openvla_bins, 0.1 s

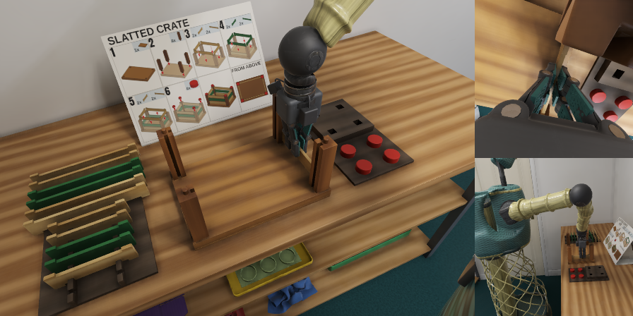R 138 -33 711, 9 70 71, 92 -33 21, 6. Base. Camera 1361, -9 -70 -71

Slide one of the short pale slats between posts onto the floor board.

128 129 129 128 128 128 1 128 128 128
